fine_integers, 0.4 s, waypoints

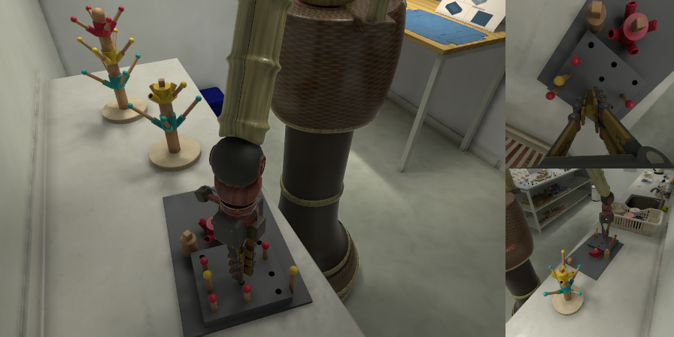R 355 594 80, 2 2 -100, -65 -76 -3, 10. Base. Camera 385 1003 697, -11 -75 -65, -99 15 -1
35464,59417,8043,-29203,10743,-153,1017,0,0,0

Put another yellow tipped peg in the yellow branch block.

40276,47790,14286,-26972,17386,1709,567,-2,5,-1
